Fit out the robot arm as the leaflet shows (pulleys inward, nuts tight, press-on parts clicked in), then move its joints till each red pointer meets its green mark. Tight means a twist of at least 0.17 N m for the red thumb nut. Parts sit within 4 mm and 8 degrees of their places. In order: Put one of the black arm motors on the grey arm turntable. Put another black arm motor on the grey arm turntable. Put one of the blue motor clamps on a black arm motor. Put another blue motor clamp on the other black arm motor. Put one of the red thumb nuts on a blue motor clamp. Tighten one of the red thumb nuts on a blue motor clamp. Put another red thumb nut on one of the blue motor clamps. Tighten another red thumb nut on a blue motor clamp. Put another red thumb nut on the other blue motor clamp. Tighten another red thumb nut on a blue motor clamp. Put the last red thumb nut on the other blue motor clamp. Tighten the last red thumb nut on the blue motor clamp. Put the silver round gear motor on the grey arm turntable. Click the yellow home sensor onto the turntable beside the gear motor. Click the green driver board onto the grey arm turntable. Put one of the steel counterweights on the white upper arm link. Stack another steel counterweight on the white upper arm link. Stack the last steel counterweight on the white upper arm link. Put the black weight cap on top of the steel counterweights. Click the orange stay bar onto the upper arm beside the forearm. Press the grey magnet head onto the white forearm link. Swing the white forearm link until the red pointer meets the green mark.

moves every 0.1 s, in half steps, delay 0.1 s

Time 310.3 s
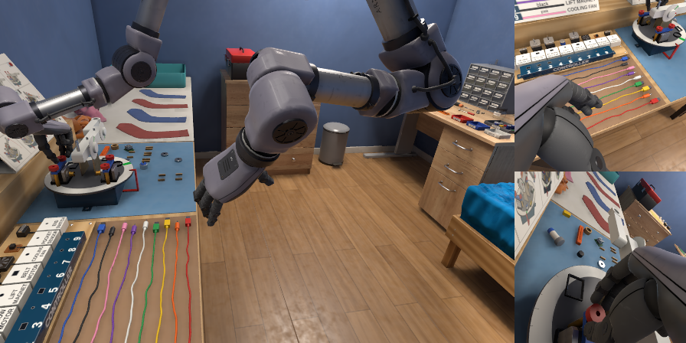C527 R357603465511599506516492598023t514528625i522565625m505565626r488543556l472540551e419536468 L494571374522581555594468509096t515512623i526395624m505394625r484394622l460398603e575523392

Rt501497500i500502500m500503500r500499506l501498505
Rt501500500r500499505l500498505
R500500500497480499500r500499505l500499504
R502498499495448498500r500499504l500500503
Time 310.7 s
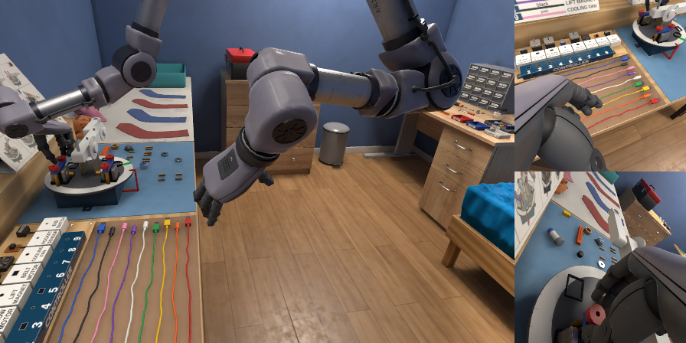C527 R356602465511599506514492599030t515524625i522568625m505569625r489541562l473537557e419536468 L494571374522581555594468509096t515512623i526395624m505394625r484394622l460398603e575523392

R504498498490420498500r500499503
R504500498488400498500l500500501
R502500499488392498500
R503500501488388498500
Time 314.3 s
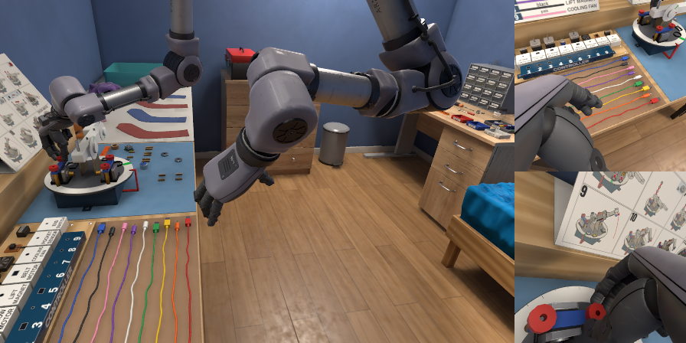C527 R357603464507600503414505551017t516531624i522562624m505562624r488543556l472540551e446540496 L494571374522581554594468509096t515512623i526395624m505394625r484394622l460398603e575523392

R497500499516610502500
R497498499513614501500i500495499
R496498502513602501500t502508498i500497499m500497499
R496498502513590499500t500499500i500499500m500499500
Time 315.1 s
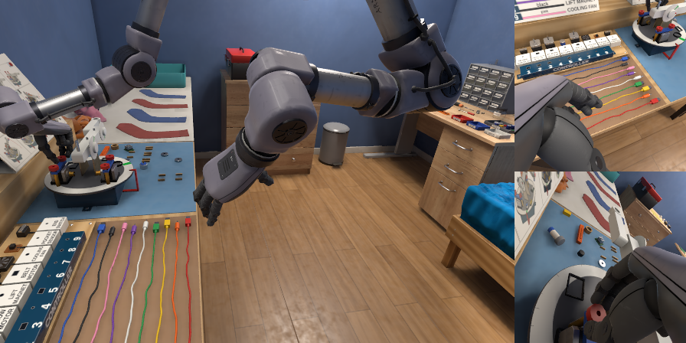C527 R357603465511599506517492598020t515529624i522563624m505565625r488543556l472540551e419536469 L494571374522581555594468509096t515512623i526395624m505394625r484394622l460398603e575523392

Rt501496500i500504500m500503500
Rt500497500i500504500m500503500
R500500500500490500500t500497500i500502500r500499502l500499501
R502498499496460500500r500499505l500499504
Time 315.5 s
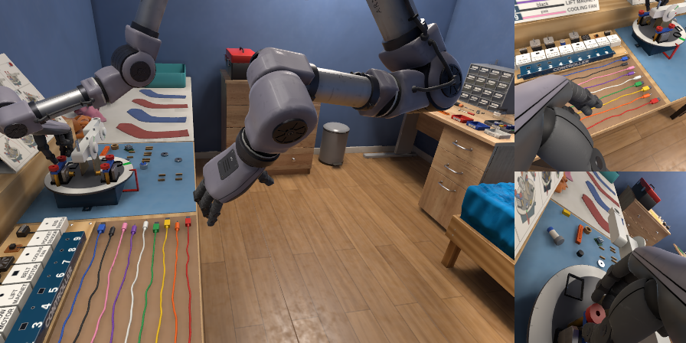C527 R357603465512599506515492599027t516525624i522567624m505567625r488543556l472540551e419536468 L494571374522581555594468509096t515512623i526395624m505394625r484394622l460398603e575523392

R504498500493430499500i500501501r500499506l501498506
R504500500491408500500m500501501r500499505l500498506
R502500499488392498500t499500500r500499505l500499504
R503500501488390498500r500499504l500500503
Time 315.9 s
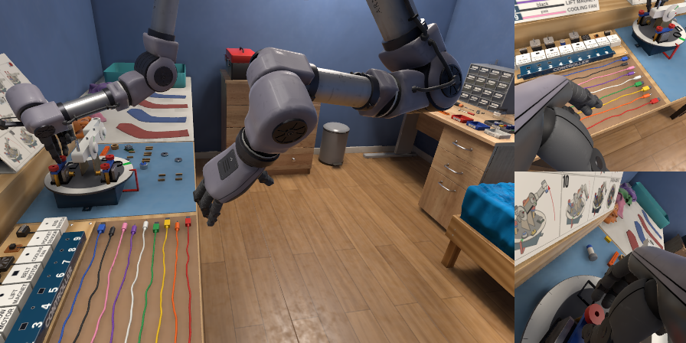C527 R357602464509599506469497595029t516525624i522568625m505568625r488541561l473538556e431540475 L494571374522581555594468509096t515512623i526395624m505394625r484394622l460398603e575523392

R503498501487390499500
R502498499487390499500
R500500500487390499500r500500501
R501500502486388497500
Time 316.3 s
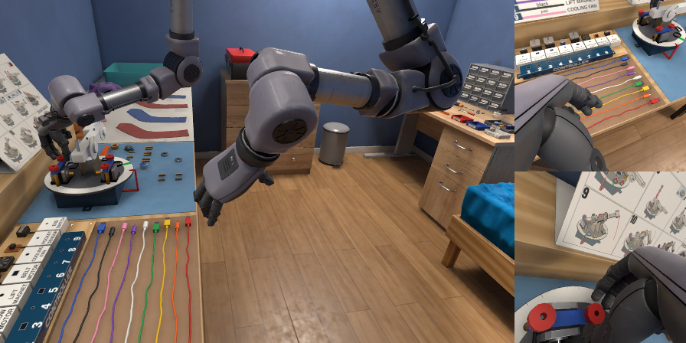C527 R357602464507600505408505540029t515525624i522568625m505569626r489540565l473538559e446540495 L494571374522581555594468509096t515512623i526395624m505394625r484394622l460398603e575523391

R501498502486390497500
R501498502486392497500
R500498500486396497500
R498498501488402497500
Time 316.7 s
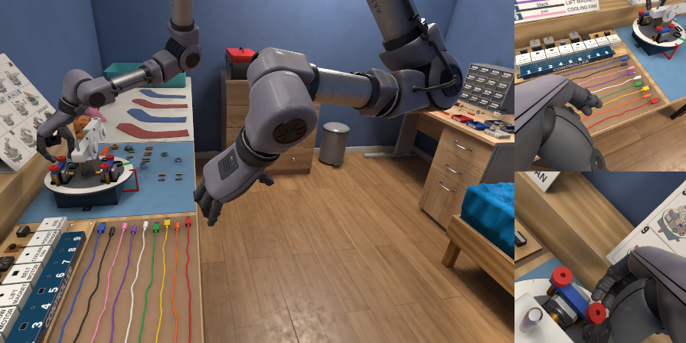C527 R358603465507600501414507449029t515525624i522568625m505569626r489540566l473538559e442532518 L494571374522581555594468509096t515512623i526395624m505394625r484394622l460398603e575523391

R499498503488408497500
R499498503488410497500
R498498501488408497500
R497496499487404495500t500503500i500497500m500497500
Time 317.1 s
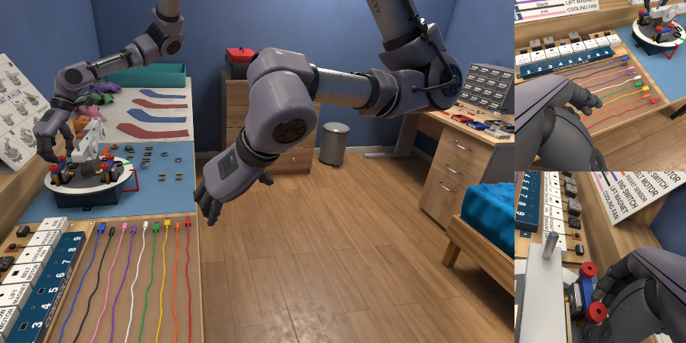C527 R358603465508600500459503409029t515525624i522568625m505569626r489540566l473538559e426523527 L494571374522581555594468509096t515512623i526395624m505394625r484394622l460398603e575523392

R496496500487396495500t500505500i500495500m500494500
R496496500487394495500t500505500i500495500
R498500496489406496500t500505500i500495500m500495500
R501502497494436496500t501503499i500498499m500498499
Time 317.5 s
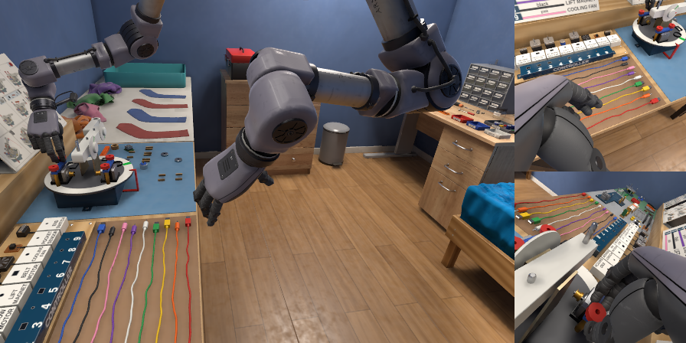C527 R357603465511599498542493410020t515529624i522565626m505564626r489540566l473538559e409523514 L494571374522581554594468509096t515512623i526395624m505394625r484394622l460398603e575523392

R502502499501500497500t501511496i499493497m500495497r500500498l500500498
R501502502508558499500t502520493i499490497m500492496r500500497
R503500503511592500500t502520493i499490497l500500497
R502500499510604502500t504521493i499489497m500490496r500500497
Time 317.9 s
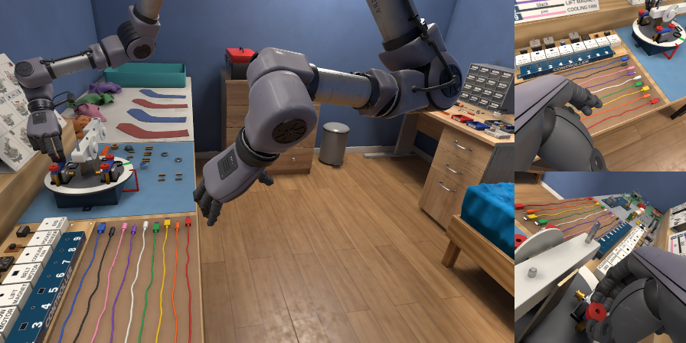C527 R357603465512599499540494408017t514531623i522564625m505562624r489540564l473538558e408524511 L494571374522581555594468509096t515512623i526395624m505394625r484394622l460398603e575523392

R504500498511606504500r500500497l500500498
R504500498510602502500i499488496l500500498
R504500498508598503500t504520493r500500497l500500498
R501500497509596505500t504519494i499490497m500492497l500501498
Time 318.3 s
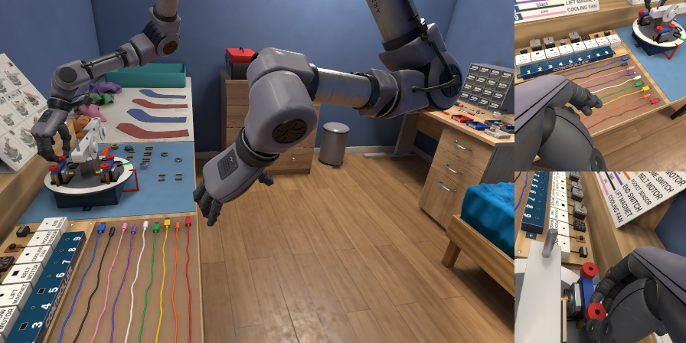C527 R357603465509600499456503410016t514531624i522563625m505561624r489540561l473538555e423523526 L494571374522581555594468509096t515512623i526395624m505394625r484394622l460398603e575523392

R501500497509596505500t504518494i499491497m500493497r500501497l500501498
R501500497511600504500t503517495i499492498l500501498
R501500497512602503500t503516495m500494498r500501498l500501498
R500500496512606503500t503515495i499493498r500501498
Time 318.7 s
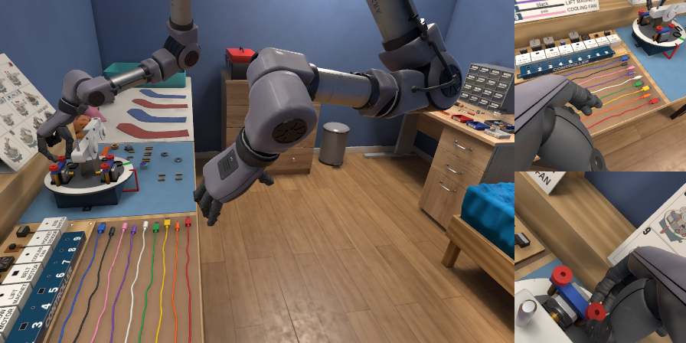C527 R357603465507600500411506455016t514531624i522563625m505561624r488541558l473539553e441531519 L494571374522581555594468509096t515512623i526395624m505394625r484394622l460398603e575523392

R498500496513612505500m500495498l500501499
R498500496514612503500t503514496r500501499
R497500497514612503500i499494499
R497500497514614503500t503515496r500501500
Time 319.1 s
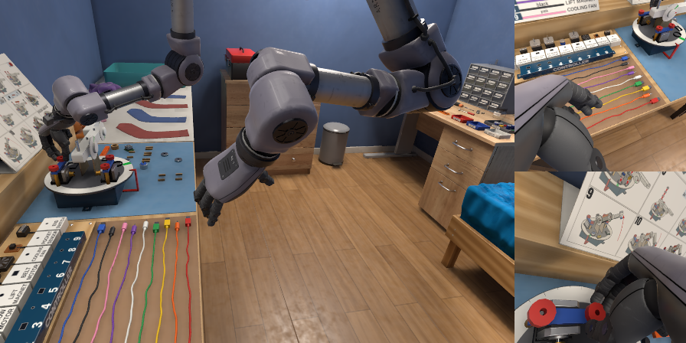C527 R357603465507600503411505545016t514530624i522563625m505561624r488542556l472540551e446539498 L494571374522581555594468509096t515512623i526395624m505394625r484394622l460398603e575523392

R497500499514612503500
R497498499513612501500
R497498499513608501500t504509498i500497499m500497499
R498498501513596501500t502501500i500499500m500499500
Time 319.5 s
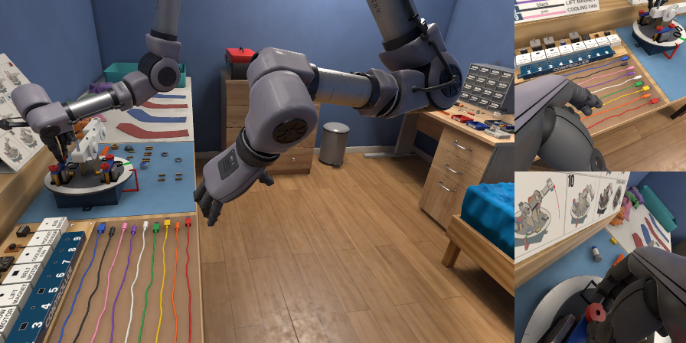C527 R357603464509600505474497597016t511530624i522562625m505562625r488543556l472540551e433540477 L494571374522581555594468509096t515512623i526395624m505394625r484394622l460398603e575523392

R498498501511572500500t502499500i500501500m500499500
R498498501504536500500i500501500m500500499
R500500500502512499500t503499500i500501500m500500499
Ri500502500m500500499
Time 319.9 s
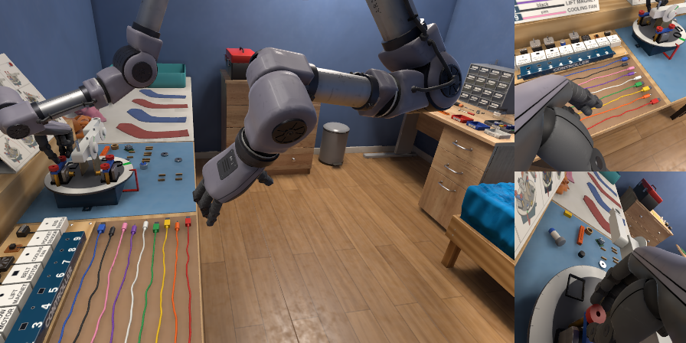C527 R357603465510599506516492598020t512528624i522563625m505563625r488543556l472540551e420536469 L494571374522581555594468509096t515512623i526395624m505394625r484394622l460398603e575523392

Rt501496500i500505500m500504500
Rt502495500i501505500m500505500r500498504l500499503
Rt502495500m500505500r500499505l500499504
R500498500499488498500t502497500r500499505l500499504
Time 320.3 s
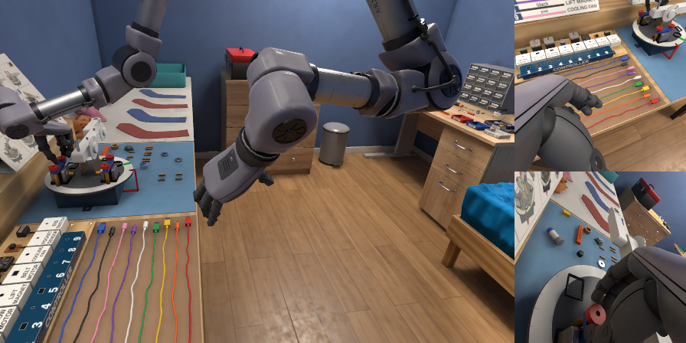C527 R357603465511599507516492598028t514525624i522568625m505567625r488542558l472539553e419536468 L494571374522581555594468509096t515512623i526395624m505394625r484394622l460398603e575523392

R500496500495458498500t501500500m500501500r500499505l500499504
R502496499490428498500t500502500r500499505l500499504
R504498498490406498500r500499504
R502498499488394498500l500499502
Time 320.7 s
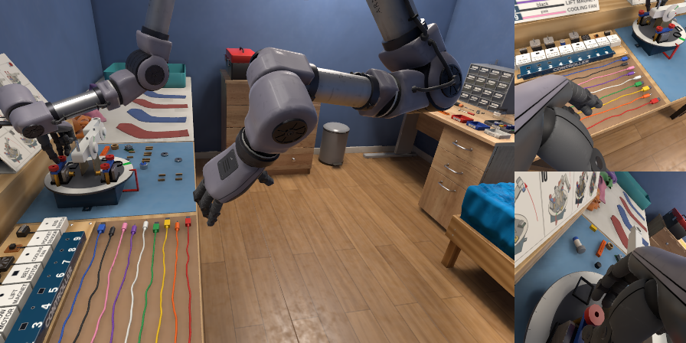C527 R357602464510599506478497597030t515524624i522569625m505569625r489541564l473538558e426538472 L494571374522581555594468509096t515512623i526395624m505394625r484394622l460398603e575523392

R502500499488392498500
R503500501488392498500
R503500501487392499500
R501498502487390499500
